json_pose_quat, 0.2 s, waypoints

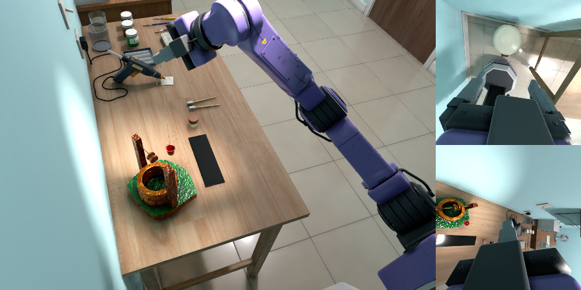R 518 -660 450, 57 -51 -64, 28 -61 74, 0. L 499 -54 192, 0 0 -100, 0 -100 0, 94. Camera 616 -86 881, -25 -57 -79, -94 33 5
{"right": {"position": [0.518, -0.660, 0.450], "rotation": [0.359, 0.870, 0.254, 0.222], "gripper": 0.000}, "left": {"position": [0.499, -0.054, 0.192], "rotation": [0.000, -1.000, 0.000, 0.000], "gripper": 0.094}}

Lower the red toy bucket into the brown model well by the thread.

{"right": {"position": [0.517, -0.660, 0.450]}}
